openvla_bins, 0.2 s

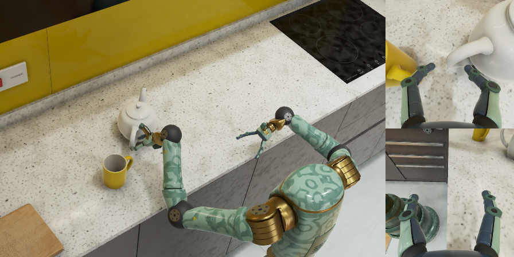R 192 65 1933, -76 64 -11, -62 -68 39, 83, tips 0 -50 96, 0 49 97. L -191 48 1863, -72 16 68, 47 -61 64, 39, tips 0 25 96, 0 -25 97. Camera 1508, 12 -67 -73

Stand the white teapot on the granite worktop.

128 128 128 128 128 128 255 128 128 128 128 128 128 138 120 114 128 128 128 121 128 128 128 128 128 128
